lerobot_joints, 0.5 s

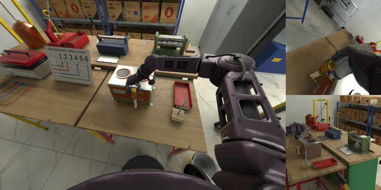R joints 95 26 -104 92 115 -45 -34, 483 43 234, -1 1 -100, 3 100 1, 26, tips 12 19 105, 20 57 105, 6 57 105, -8 35 47, -18 35 43. Torso joints 737. Base. Camera 128 -3 651, 61 -1 -79, -2 -100 0
{"j1.pos": 94.7, "j2.pos": 26.4, "j3.pos": -104.3, "j4.pos": 92.1, "j5.pos": 115.0, "j6.pos": -44.6, "j7.pos": -34.0, "grip.pos": 32, "thumb_x.pos": 12.1, "thumb_y.pos": 18.6, "thumb_z.pos": 104.6, "index_x.pos": 20.3, "index_y.pos": 57.5, "index_z.pos": 105.4, "middle_x.pos": 5.7, "middle_y.pos": 57.1, "middle_z.pos": 105.3, "ring_x.pos": -8.5, "ring_y.pos": 34.9, "ring_z.pos": 47.1, "little_x.pos": -18.1, "little_y.pos": 34.8, "little_z.pos": 42.8, "t1.pos": 737.1, "forward.pos": 0.0, "left.pos": 0.0, "turn_left.pos": 0.0}

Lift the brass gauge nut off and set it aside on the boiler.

{"j1.pos": 95.1, "j2.pos": 26.2, "j3.pos": -103.9, "j4.pos": 91.8, "j5.pos": 115.3, "j6.pos": -45.5, "j7.pos": -34.9, "grip.pos": 14, "thumb_x.pos": 13.7, "thumb_y.pos": 32.9, "thumb_z.pos": 101.2, "index_x.pos": 19.0, "index_y.pos": 49.1, "index_z.pos": 103.3, "middle_x.pos": 5.2, "middle_y.pos": 49.8, "middle_z.pos": 102.1, "ring_x.pos": -8.6, "ring_y.pos": 35.1, "ring_z.pos": 46.8, "little_x.pos": -17.7, "little_y.pos": 34.1, "little_z.pos": 43.2, "t1.pos": 737.2, "forward.pos": 0.1, "left.pos": 0.0, "turn_left.pos": 0.0}
